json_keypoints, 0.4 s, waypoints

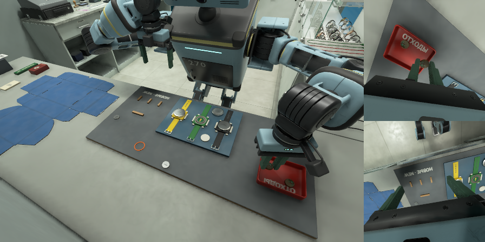R 342 -129 180, 0 0 -100, 0 100 0, 110. L 562 352 71, 0 -1 -100, 37 -93 0, 23. Base. Camera 869 262 493, -61 -35 -71, -45 89 -5
{"right": {"points": [341.4, -129.5, 299.9, 341.6, -194.5, 179.9, 341.6, -64.5, 179.9]}, "left": {"points": [562.5, 352.2, 191.4, 569.9, 331.5, 71.5, 554.1, 371.6, 71.4]}, "base": [0.0, 0.0, 0.000]}

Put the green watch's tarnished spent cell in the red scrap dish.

{"left": {"points": [577.4, 380.5, 184.1, 581.0, 361.3, 64.0, 572.7, 400.0, 64.1]}, "base": [-0.2, -0.2, 0.000]}
